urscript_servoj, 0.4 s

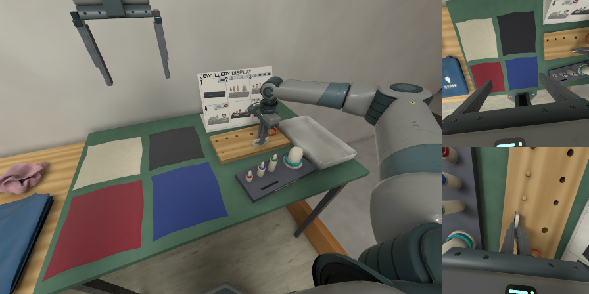R joints 91 57 -99 92 90 -82 -55, 630 -416 45, 0 0 -100, 100 0 0, 7. L joints 129 10 -105 71 -52 96 -122, 612 16 410, 0 0 -100, 0 -100 0, 128. Torso joints 687. Base. Head -20 43. Camera 134 -31 567, 68 -25 -68, -34 -94 0
servoj([1.5926, 0.9891, -1.7250, 1.6026, 1.5755, -1.4273, -0.9560]) # right
rq_move(242) # right
servoj([2.2474, 0.1826, -1.8284, 1.2451, -0.9098, 1.6829, -2.1290]) # left
rq_move(0) # left
set_torso([0.687])
set_base([0.000, 0.000, 0.0000])
set_head([-0.3521, 0.7500])

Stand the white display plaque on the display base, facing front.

servoj([1.6145, 0.9932, -1.7136, 1.6092, 1.5875, -1.4566, -0.9549]) # right
rq_move(247) # right
set_base([0.000, 0.000, -0.0003])
